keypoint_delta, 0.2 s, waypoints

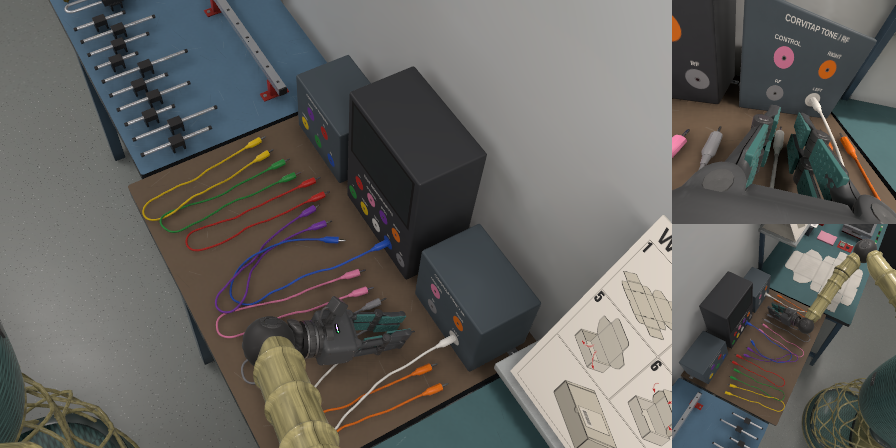R 103 1301 642, 92 30 25, 26 1 -97, 22. Camera 1333, 0 83 55, 100 0 0

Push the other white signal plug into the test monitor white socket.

R500502500506500478494500521
